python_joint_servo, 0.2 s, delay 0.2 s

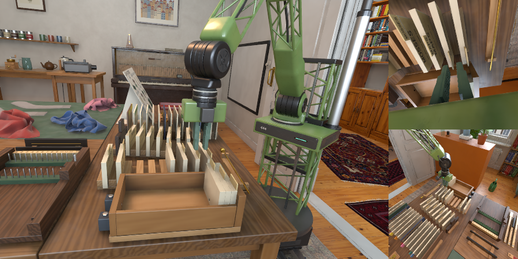R joints -8 38 102 0 40 -53, 848 108 106, 0 1 -100, -87 49 0, 16. Torso joints 577. Base. Camera 1241 493 346, -65 -69 -31, -74 67 7
arm.servo_j([-0.135, 0.666, 1.777, 0.007, 0.693, -0.931])
arm.gripper.move(0.016)
torso.move(0.577)
base.move(0.000, 0.000, 0.000)

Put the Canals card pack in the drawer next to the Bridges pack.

arm.servo_j([-0.123, 0.663, 1.791, 0.003, 0.685, -0.945])
